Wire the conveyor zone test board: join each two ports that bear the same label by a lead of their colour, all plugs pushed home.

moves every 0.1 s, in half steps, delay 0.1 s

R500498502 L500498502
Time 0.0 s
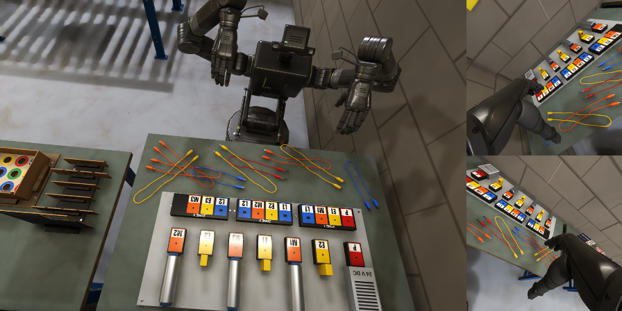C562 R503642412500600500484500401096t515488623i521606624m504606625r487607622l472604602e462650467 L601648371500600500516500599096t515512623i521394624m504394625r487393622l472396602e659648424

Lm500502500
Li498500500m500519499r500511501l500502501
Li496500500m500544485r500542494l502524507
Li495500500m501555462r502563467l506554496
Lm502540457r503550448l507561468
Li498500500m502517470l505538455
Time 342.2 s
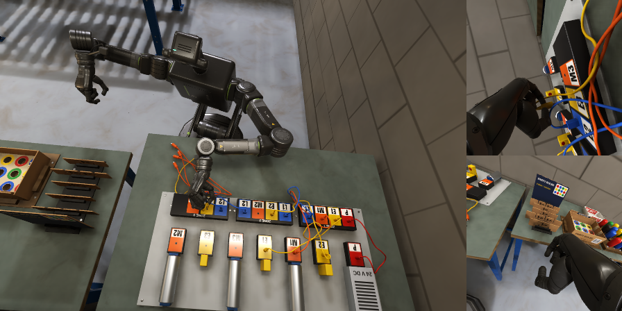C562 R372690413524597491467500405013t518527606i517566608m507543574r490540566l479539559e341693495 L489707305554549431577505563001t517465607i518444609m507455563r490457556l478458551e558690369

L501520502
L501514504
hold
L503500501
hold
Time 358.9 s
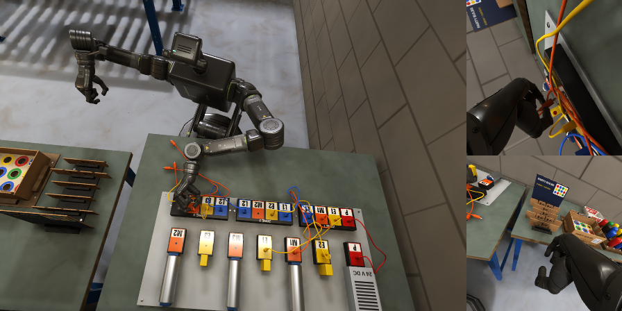C562 R372690413524597491467500405013t518527606i517566608m507543574r490540566l479539559e341693495 L475712303550536421586492550001t521466606i518444608m507455563r490457556l478458551e547675369

hold
L503496501
hold
hold
hold
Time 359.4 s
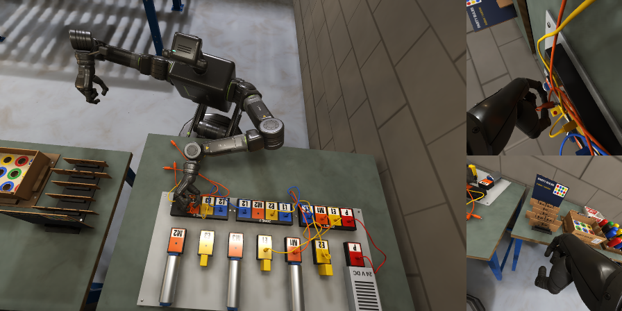C562 R372690413524597491467500405013t518527606i517566608m507543574r490540566l479539559e341693495 L475711303550536421586492550001t516465606i524444608m507455563r490457556l478458551e547675369

hold
hold
hold
hold
hold
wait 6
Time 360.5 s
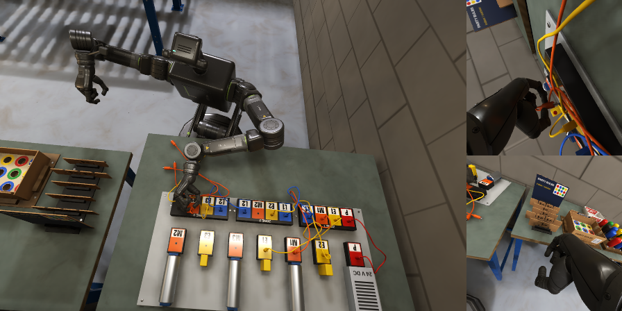C562 R372690413524597491467500405013t518527606i517566608m507543574r490540566l479539559e341693495 L475711303550536421586492550001t516465606i524444608m507455563r490457556l478458551e547675369

hold
hold
hold
hold
hold
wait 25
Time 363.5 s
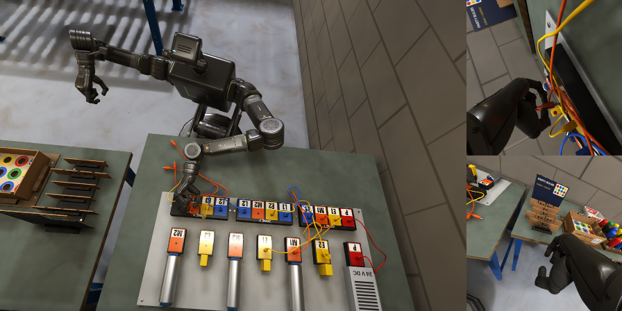C562 R372690413524597491467500405013t518527606i517566608m507543574r490540566l479539559e341693495 L475711303550536421586492550001t516465606i524444608m507455563r490457556l478458551e547675369

hold
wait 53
L503500501496500506500
L501502504492498509500
L499504504491498511500
L497504505490498514500
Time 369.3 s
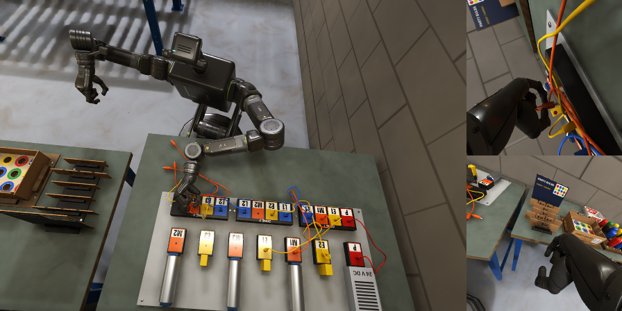C562 R372690413524597491467500405013t518527606i517566608m507543574r490540566l479539559e341693495 L475712303549535420586496551000t516465606i524444608m507455563r490457556l478458551e548676369

L501502504491498511500
L503500503494498508500
L501500502496500506500
L501500502
hold
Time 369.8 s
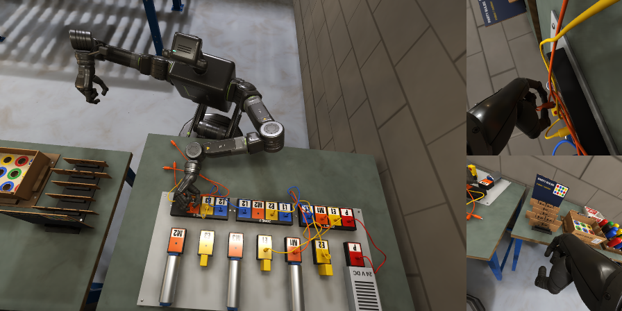C562 R372690413524597491467500405013t518527606i517566608m507543574r490540566l479539559e341693495 L475713303547534419585506552000t516465606i524444608m507455563r490457556l478458551e548679368

hold
hold
L503498501
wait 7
L502502499
L504504499
L504506499
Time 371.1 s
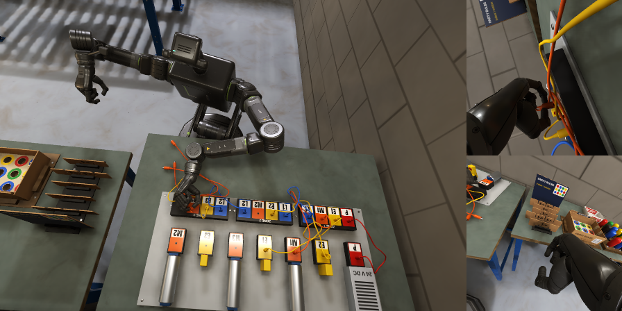C562 R372690413524597491467500405013t518527606i517566608m507543574r490540566l479539559e341693495 L475713303547534418585507552000t516465606i524444608m507455563r490457556l478458551e548679368

L503504501
L503504501
hold
L503500503503500501500
L503498508506500500500
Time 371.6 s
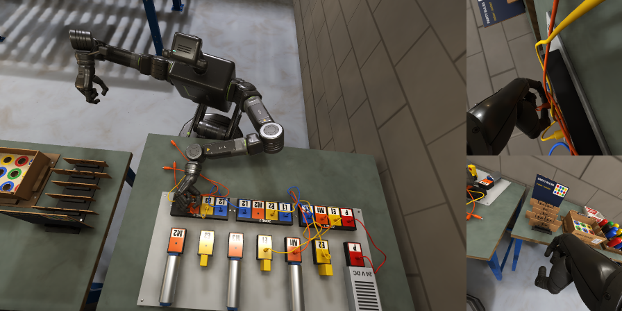C562 R372690413524597491467500405013t518527606i517566608m507543574r490540566l479539559e341693495 L475715303547534418585507552000t516465606i524444608m507455563r490457556l478458551e548680368

L503498509508500499500
L503498509510500499500t503486493i497512493
L506500511510500499500t504484491i498514491
L506500511510500499500t504481489i499517488
L505498509508500499500t505479487i502520486
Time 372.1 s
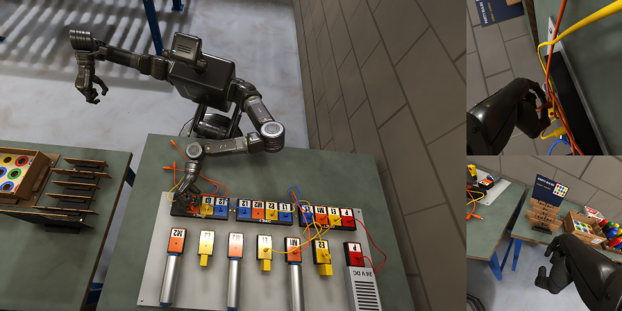C562 R372690413524597491467500405013t518527606i517566608m507543574r490540566l479539559e341693495 L475715305547540421585502552001t516465607i520444609m507455563r490457556l478458551e549679369

L502498506t504483490i503517489m500499499l500500499
L501498504502500499500t503487493i503513492r500499499
Li503513492
Lt503485491i504515490
Lt502487493i503513492
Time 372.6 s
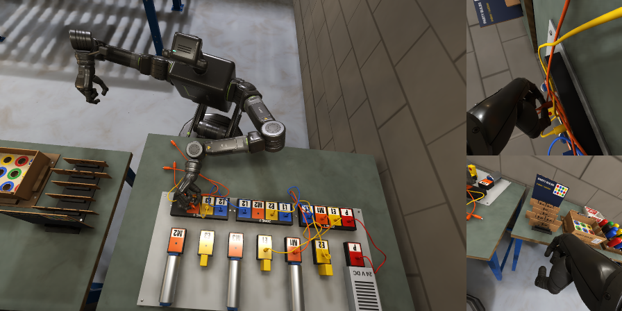C562 R372690413524597491467500405013t518527606i517566608m507543574r490540566l479539559e341693495 L475715306547542423585500552001t517465606i518443609m507454562r490456555l478458550e549678369

Lr500501500
hold
Lm500501501
L503504503
L502514506e499504498
L502526506t503486492i503514491e497506497
L503532503t504484491i504517489
L504532501t504481489i504519487l501500501
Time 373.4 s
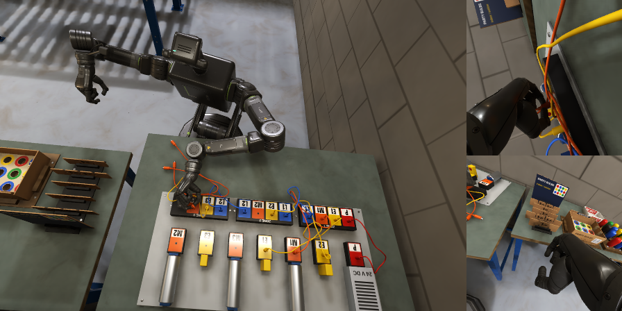C562 R372690413524597491467500405013t518527606i517566608m507543574r490540566l479539559e341693495 L475716306547541422585501552001t516465606i518443609m507455563r490457555l478458550e549679369

L504530501t505479487i505521485
Lt506477486i506523483
Lt506475484i506525481
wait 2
L504508501502500499500t506479487i505522484
L504498501500500500500t505483490i504518487m500499499
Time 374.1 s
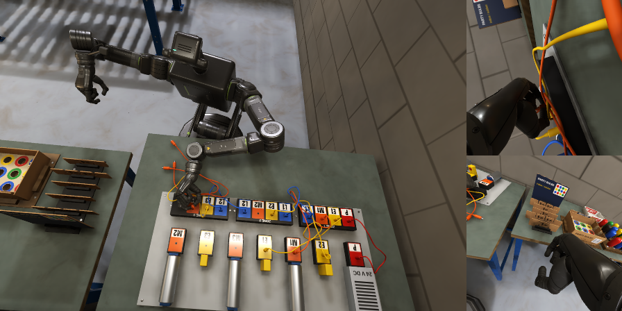C562 R372690413524597491467500405013t518527606i517566608m507543574r490540566l479539559e341693495 L475718306547541422585502552000t514464606i518443609m507455563r490457555l478458551e549680368

L503492501t505487493i503515490
L503488501t504488494i503513492
Lt503490495i502512493
Lt503492496i502509495
Lt502492496
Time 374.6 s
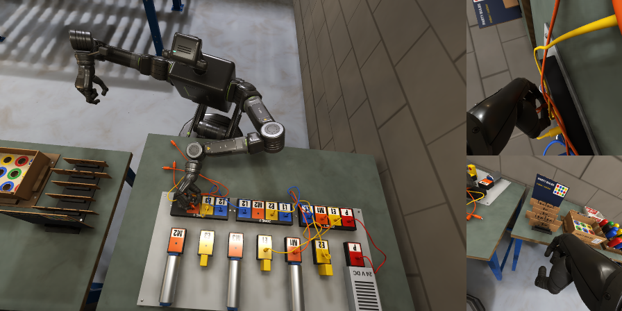C562 R372690413524597491467500405013t518527606i517566608m507543574r490540566l479539559e341693495 L475717306547542422585501552001t516465607i518443609m507454562r490457555l478458551e549679368

Lm500501501
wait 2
L503496501t501494497i501507496m500500501r499500501
Lt501499498i500501497m500501505r500502503l500501501
Lt500505500i498494498m500499507r500502506l500501504
L500492506t500507501i498491499m500501509r500502509l501502505
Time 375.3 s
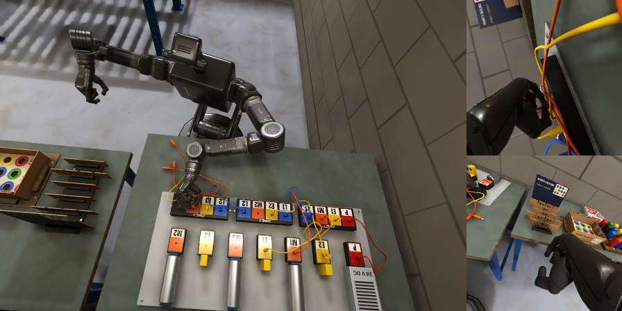C562 R372689413524597491467500405013t518527606i517566608m507543574r490540566l479539559e341693495 L475717306547541422585502552002t518466606i519442608m507456566r490458557l478459552e549679369

L485470530t499507502i498491500m500501507l500501504
L469444552503498501500t500503500i500496500e472464503
L470434554510494505500t500500499i500499500l500500502e469456508
L479440539518490511500r500500501e473462509
L489452523525486517500l500500502e481474506
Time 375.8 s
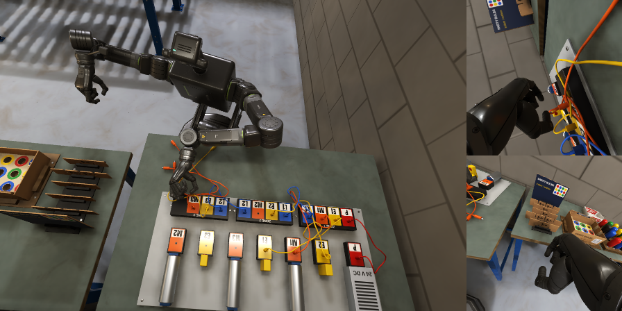C562 R372689413524597491467500405013t518527606i517566608m507543574r490540566l479539559e341693495 L470706315548546425584502555012t517473607i518434608m507457574r490460566l478460557e545673370

L492458515528482520500
L489458518528482522500
L487464523528482522500l501501501
L484470528527482523500
L483478531525482523500
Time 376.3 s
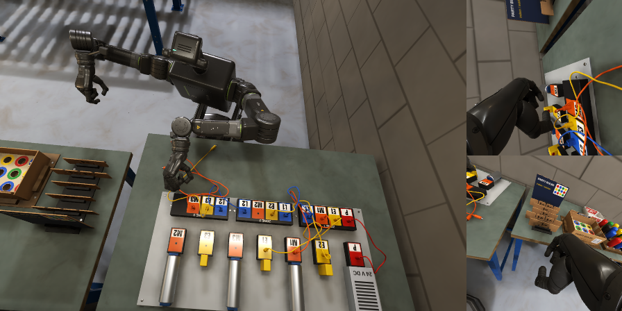C562 R372690413524597491467500405013t518527606i517566608m507543574r490540566l479539559e341693495 L466697321547570447574501567012t517472606i517434608m507457574r490460566l478461559e540667371

L482486533525482525500
L480492536526482527500
L478496537524482528500e485498499
L478500537522482529500e491500499
L480504536521484527500e492506496
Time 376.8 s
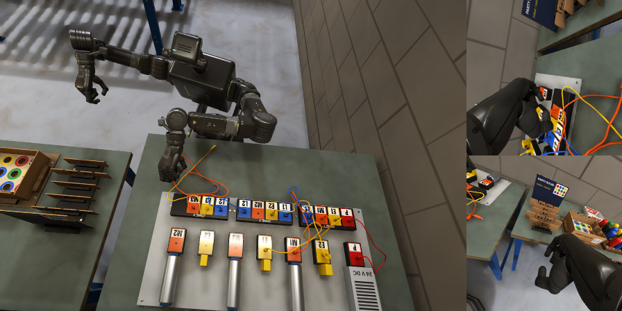C562 R372690413524597491467500405013t518527606i517566608m507543574r490540566l479539559e341693495 L460695331535589471562501578012t517472606i517434608m507457574r490460566l479461559e536666371

L480510536522484529500e498512494
L482514533520482529500
L483518533518482530500
L483520531519482532500
L485524530517482532500
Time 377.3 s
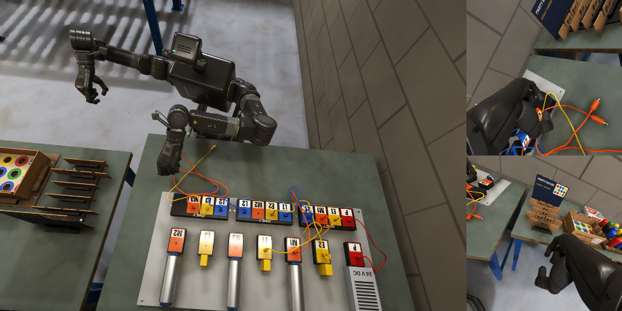C562 R372690413524597491467500405013t518527606i517566608m507543574r490540566l479539559e341693495 L453700341513599492549501587012t517472606i517434608m507457574r490460566l479461559e537669370

L486528528515482533500
L485532526515482533500
L487532523515482533500
L489534523513482534500
L492536521511482534500e530536496
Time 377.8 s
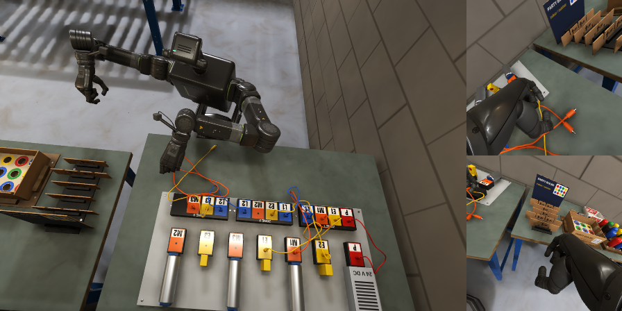C562 R372690413524597491467500405013t518527606i517566608m507543574r490540566l479539559e341693495 L448708348484599506534500594012t517472606i517434608m507457574r490460566l479461559e541678367

L494538519511482534500
L495538516509482535500
L494540513509484533500
L497542509506488525500
L500542506503492516500
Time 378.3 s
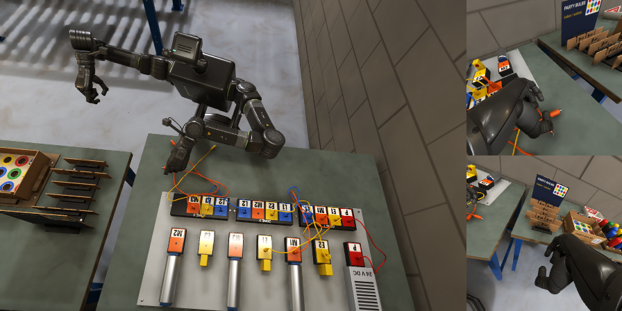C562 R372690413524597491467500405013t518527606i517566608m507543574r490540566l479539559e341693495 L445718352455589509519500598012t517472606i517434608m507457574r490460566l479461559e549688366

L501532504501496508500
L501520502
L503508501
L503502501
hold
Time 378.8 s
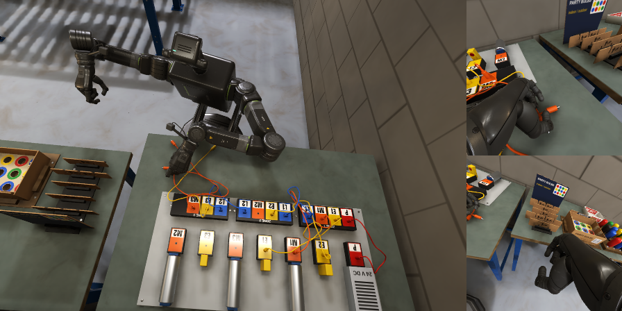C562 R372690413524597491467500405013t518527606i517566608m507543574r490540566l479539559e341693495 L444724352450586508516500599012t517472606i517434608m507457574r490460566l479461559e551694366

hold
L494508502
L489518504e488504496
L489530504e488508496
L492530503
L497524503
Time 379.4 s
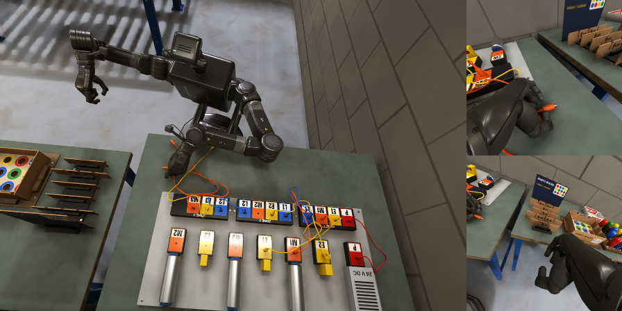C562 R372690413524597491467500405013t518527606i517566608m507543574r490540566l479539559e341693495 L442729353450586508517500599012t517472606i517434608m507457574r490460566l479461559e549695365

L501512502
hold
L503502503
hold
hold
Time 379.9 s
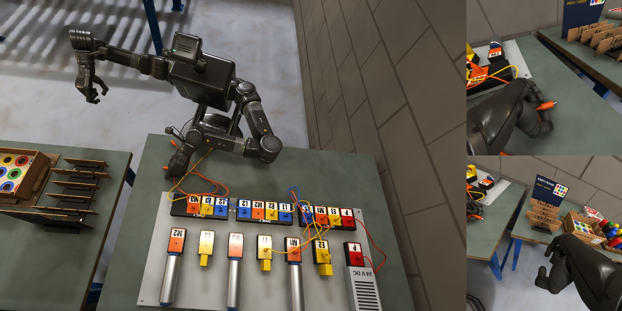C562 R372690413524597491467500405013t518527606i517566608m507543574r490540566l479539559e341693495 L442731353450586508517500599012t518472606i517434608m507457574r490460566l479461559e549697365

Lm499499501
hold
hold
hold
Lt500496500i500504500
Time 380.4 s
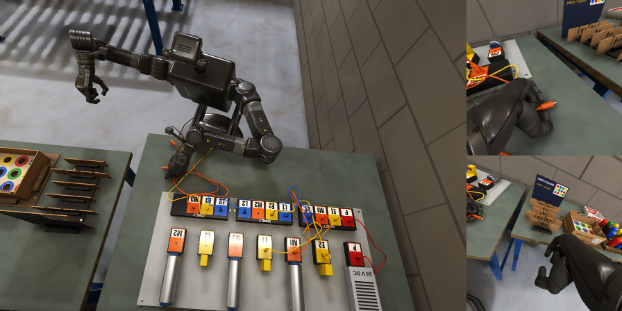C562 R372690413524597491467500405013t518527606i517566608m507543574r490540566l479539559e341693495 L442732353450586508517500599012t518472606i518434608m506456574r490460566l479461559e549697365

Lt500495500i500505500
Li501505500
Lt500502500i501505500
Li501505500m501500500
Li500505500
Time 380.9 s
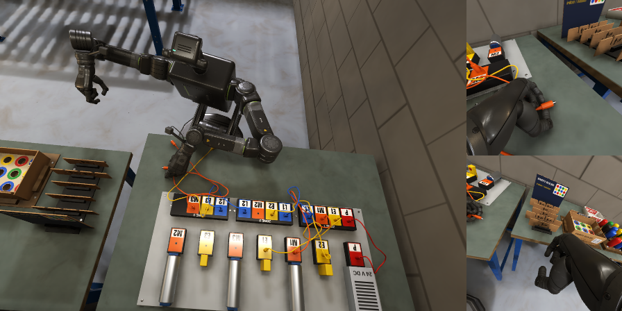C562 R372690413524597491467500405013t518527606i517566608m507543574r490540566l479539559e341693495 L442732353450586508517500599007t518470607i518440608m506456574r490460566l479461559e549697365

Li500505500
Li501505500
Li501505500
Lt500499499i500502499
Lt501488495i502510493m500500498r500500498l500500499
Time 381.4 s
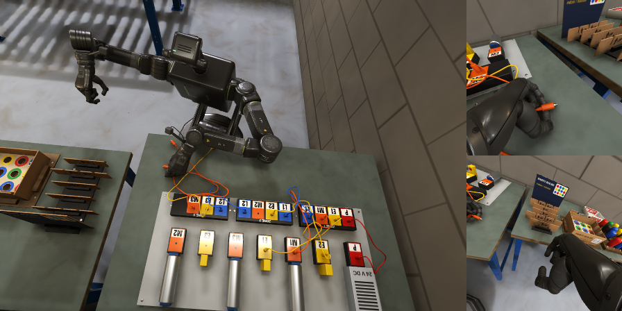C562 R372690413524597491467500405013t518527606i517566608m507543574r490540566l479539559e341693495 L442732353450586508517500599005t518472607i519446609m507456574r490460566l479461559e549697365

Lt502479490i504517487m500500497r500500497l500500497
L502488499t503475486i505521483m500500497r500500497l501500497
L505456496t502476485i505522483m500500497r500500497
L510428492t502476485m500500497r500500497l501499498
L515428489m500500497r500500497l501500498
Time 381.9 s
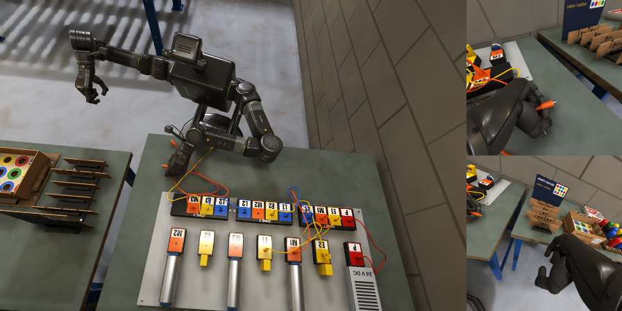C562 R372690413524597491467500405013t518527606i517566608m507543574r490540566l479539559e341693495 L442727352450586508517500599001t519466606i519446607m507455570r490460562l479461556e549696365

L515448487i505523482m500500497r500500497l500500498
L511472490t501481489i504520486m500500497r500499497l500500498
Lt501484491i504518488m500500497l500500498
Lm500500497r500499498l500499498
Lt501488494i503515491m500500497r500499498l500499498
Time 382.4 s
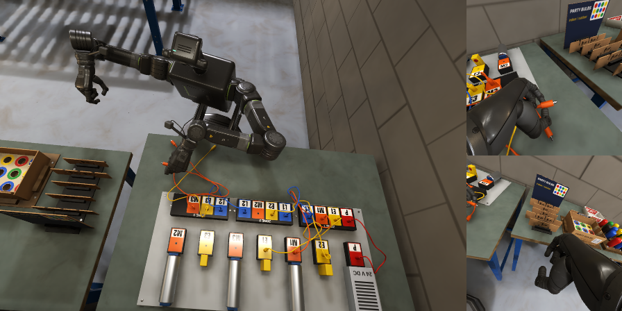C562 R372690413524597491467500405013t518527606i517566608m507543574r490540566l479539559e341693495 L444718350450586509517500599000t518465606i519447608m507455565r490459558l479461553e551691366

L501496502t501490495i503514492
L507472496499506490500i503514491r499499499l500499499e494474502
L513440487494514477500r499499499e487450504
L520416479492518469500t501488494i503515490r499498499l500499500e477436508
L525414475491520467500t501489494l500499500e480442509
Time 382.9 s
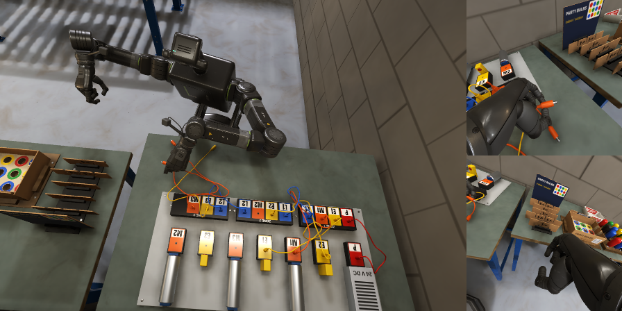C562 R372690413524597491467500405013t518527606i517566608m507543574r490540566l479539559e341693495 L446710348460591509523500597000t518465606i519446609m507455563r490458556l478459551e549686367

L535424465491520467500e482448510
L542434456489520468500
L550448448487520468500
L555462442486520469500t501486493i503517488
L558478439486520469500t502484491i504519486
